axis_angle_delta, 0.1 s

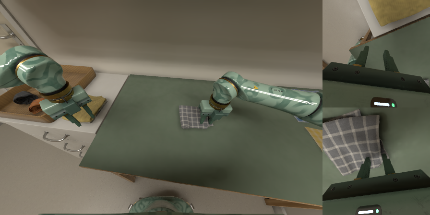R 472 -213 820, -1 3 -100, -1 -100 -3, 32. L 423 292 910, -1 -1 -100, 72 -69 0, 40. Base. Head 0 50. Camera 194 0 1253, 64 0 -77, 0 -100 0

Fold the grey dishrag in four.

right position: -0.1 0.0 -0.4
left position: 0.0 0.0 0.0
base: 0.0 0.0 0.0
